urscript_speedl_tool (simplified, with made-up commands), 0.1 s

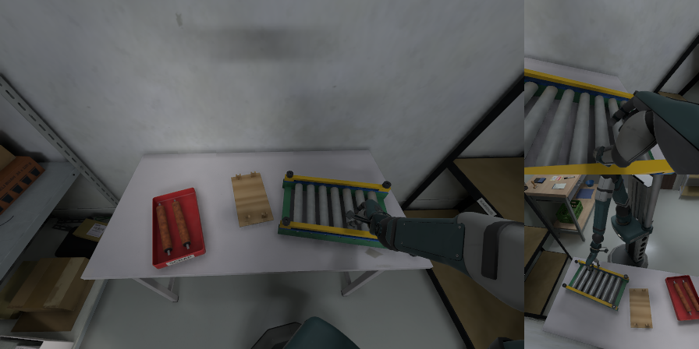R 316 624 351, -21 95 23, 61 -6 79, 27, tips 15 18 124, 15 76 126, 6 44 74. Base. Head 48 49. Camera 742, 0 75 66, 100 0 0

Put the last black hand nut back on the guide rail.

speedl(in_tool([-0.204, 0.099, -0.039, 0.06, -0.32, 0.12]), a=5)
rq_move(183)
set_thumb([0.000, 0.000, 0.000])
set_index([0.000, 0.000, 0.000])
set_middle([0.000, 0.000, 0.000])
set_base([0.000, 0.000, 0.00])
set_head([0.00, 0.00])
